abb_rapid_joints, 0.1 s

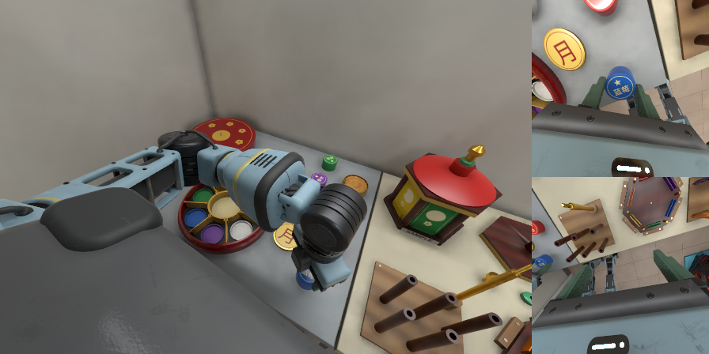R joints 131 64 -85 124 -73 102 -119, 389 -290 282, 1 1 -100, 0 -100 -1, 110. L joints 93 25 -82 122 72 -100 60, 358 63 84, 1 1 -100, -57 -82 -2, 50. Torso joints 430. Base. Head 34 46. Camera 168 45 540, 57 39 -72, 56 -83 0
T_ROB_R: MoveAbsJ [130.8,64.4,-85.0,123.5,-72.8,101.9,-118.7], vmax, fine, tool0;
T_ROB_R: g_MoveTo 110.0;
T_ROB_L: MoveAbsJ [92.8,25.2,-82.1,122.5,72.1,-99.6,59.9], vmax, fine, tool0;
T_ROB_L: g_MoveTo 50.4;
Set_torso [429.6];
Set_base [0.0,0.0,0.0];
Set_head [34.2,46.1];

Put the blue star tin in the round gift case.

T_ROB_R: MoveAbsJ [130.9,64.3,-85.0,123.6,-72.8,102.0,-118.6], vmax, fine, tool0;
T_ROB_L: MoveAbsJ [94.5,31.8,-81.7,126.9,74.6,-98.8,58.2], vmax, fine, tool0;
T_ROB_L: g_MoveTo 39.2;
Set_head [34.1,46.0];
